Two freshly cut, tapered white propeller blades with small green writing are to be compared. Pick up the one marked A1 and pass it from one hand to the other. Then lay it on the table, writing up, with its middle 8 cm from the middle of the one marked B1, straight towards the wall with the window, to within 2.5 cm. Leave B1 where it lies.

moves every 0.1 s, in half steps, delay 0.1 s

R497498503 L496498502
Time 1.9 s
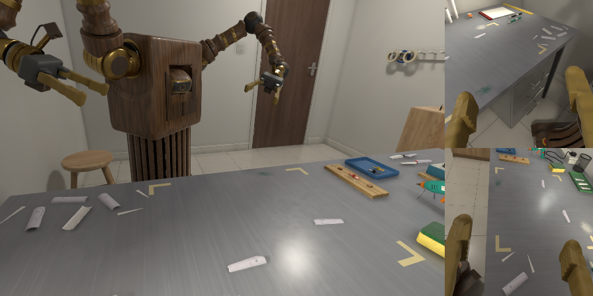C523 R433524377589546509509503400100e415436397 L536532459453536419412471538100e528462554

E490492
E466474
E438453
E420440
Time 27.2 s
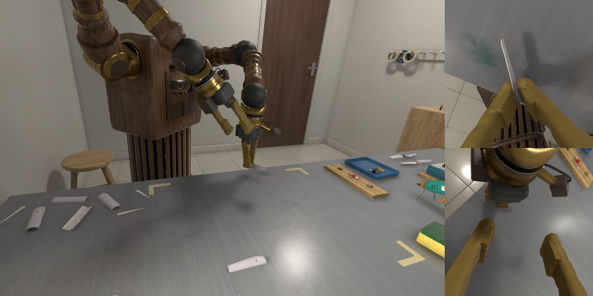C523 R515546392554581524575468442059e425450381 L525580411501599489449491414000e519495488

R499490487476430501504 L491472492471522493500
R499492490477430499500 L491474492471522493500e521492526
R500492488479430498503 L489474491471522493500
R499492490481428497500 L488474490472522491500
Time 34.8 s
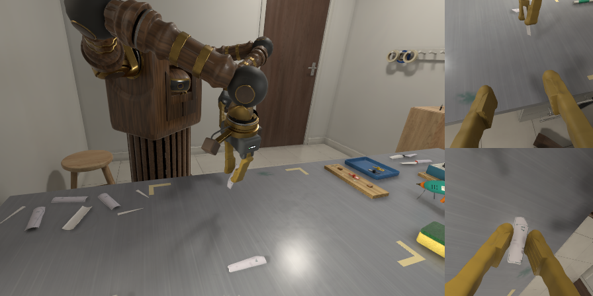C523 R511567366496597523444479580015e439483366 L512552419506558419407474475055e538489526

R482502443473462490500
R482502443472462491500
R482502443472462491500
R482504443471462493500
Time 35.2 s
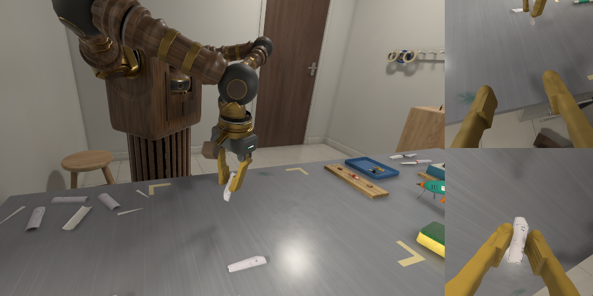C523 R508568355500600505424496565015e436482365 L512552419506558419407474475055e538489525

R482504443472462496500
R482504443471462497500
R484504444471462497500
R482504443469462499500
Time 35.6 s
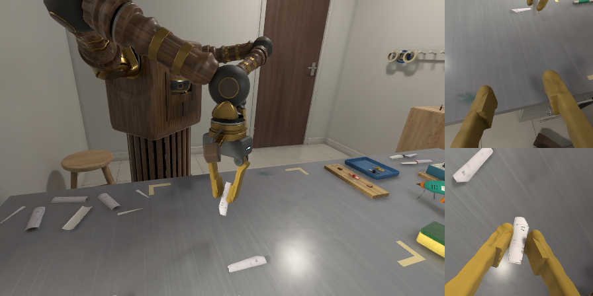C523 R506569345503599489411508545015e433481364 L512552419506558418407474475055e538489525

R482504443470462502500
R482506443469462504500
R481508445471464505500e519518500
R481508445471464505500e517520499
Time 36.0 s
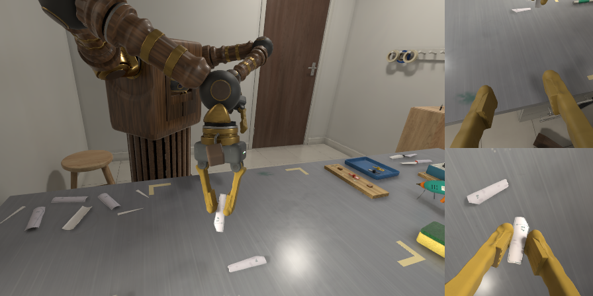C523 R504570336506597475404512525015e432480364 L512552419506558418407474475055e538489525

R481508445470464506500e520522499
R483510446468464508500
R482512447469466511500
R482516450468466512500
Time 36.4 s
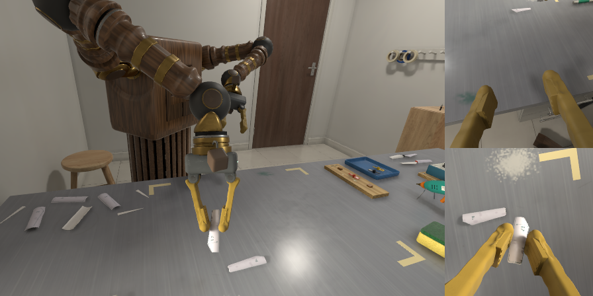C523 R502572326509591460401511502015e430481363 L512552419506558418407474475055e538489526

R485518454471470512500
R486520462473474511500
R488524471480482508500
R489528481487488506500
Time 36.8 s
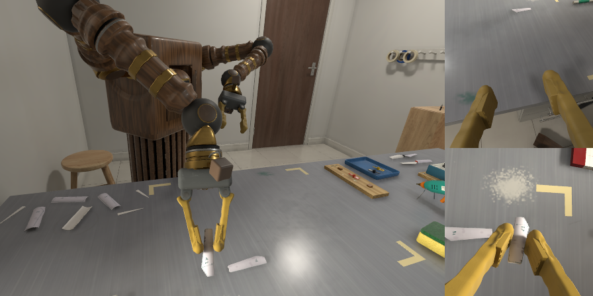C523 R500576318511584447401502483015e433482364 L512552419506558419407474475055e538489526

R491534496493494503500e535538501
R492536509
R493532514
R491526513
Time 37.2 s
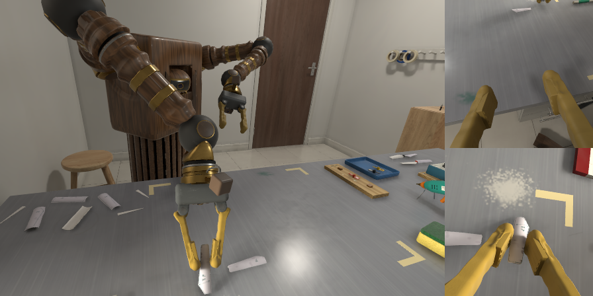C523 R499582318512582444402500479015e435485363 L512552419506558419407474475055e538489525

R493516510
R492508504500500500506
hold
R494498501
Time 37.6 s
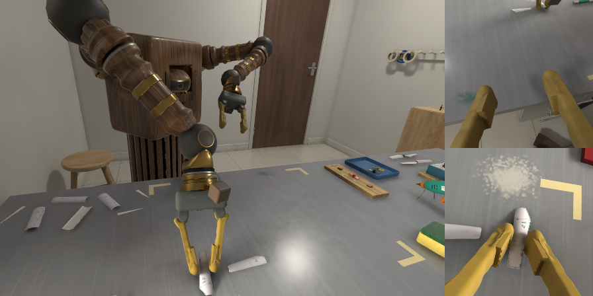C523 R499585318512582444402500479021e435486363 L512552419506558419407474475055e538489525

hold
R495496504500500500512
hold
R494490506500500500504
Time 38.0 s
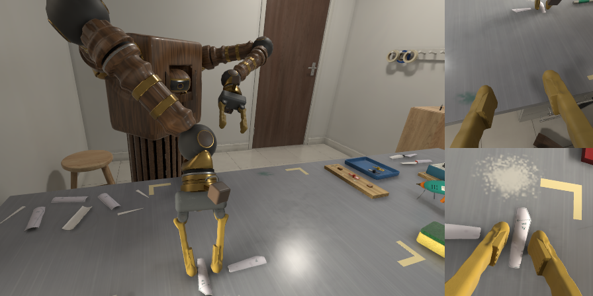C523 R499585319512582444402500479033e435486363 L512552419506558419407474475055e538489525

R493470510
R491446518499500502526
R488416533e492464509
R486396543500500500535
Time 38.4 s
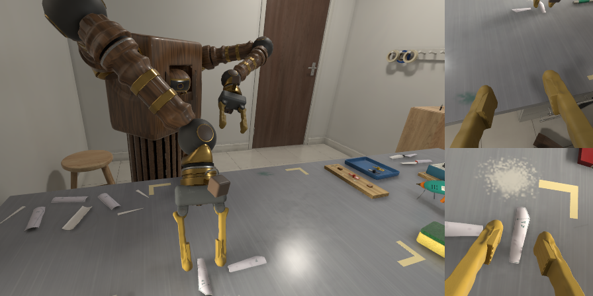C523 R498578321512582444402500479061e432481364 L512552419506558418407474475055e538489525

R485394548
R485406545
R489438531
hold
